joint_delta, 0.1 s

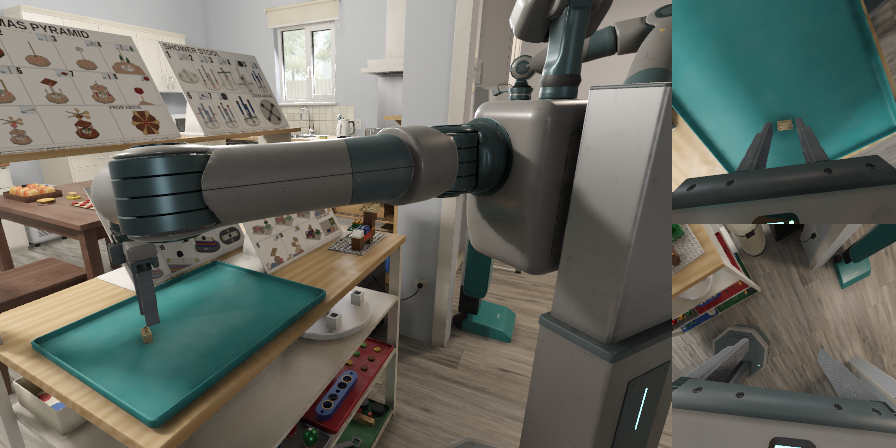R joints -15 130 21 118 126 -74 35, 460 -387 306, 0 0 -100, 0 -100 0, 128. L joints 85 102 -94 96 91 -81 -84, 345 731 62, 0 -1 -100, -98 -21 0, 44. Torso joints 674. Base. Camera -431 671 458, 87 -40 -30, -42 -91 -1

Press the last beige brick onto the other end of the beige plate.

L491500489488497520487500 B500500500
